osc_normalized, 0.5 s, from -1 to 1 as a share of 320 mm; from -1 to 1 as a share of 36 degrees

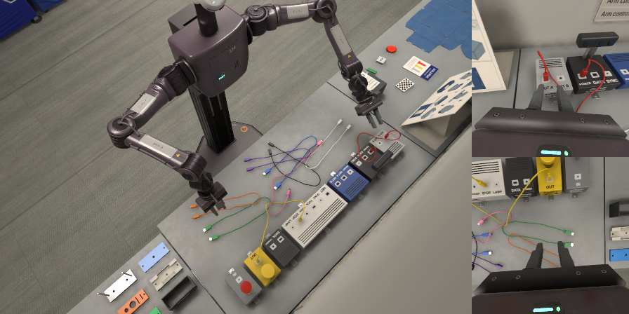R 515 -410 213, 25 0 -97, 0 -100 0, 30. L 676 406 98, 79 -12 -59, -19 -98 -4, 26. Base. Camera 946 -539 1438, -40 24 -88, 67 74 -10

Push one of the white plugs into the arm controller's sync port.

[0.002, 0.000, -0.001, 0.000, 0.000, 0.000, 0.46, -0.083, -0.040, -0.021, 0.257, 0.508, -0.510, 0.53, 0.000, 0.000, 0.000]
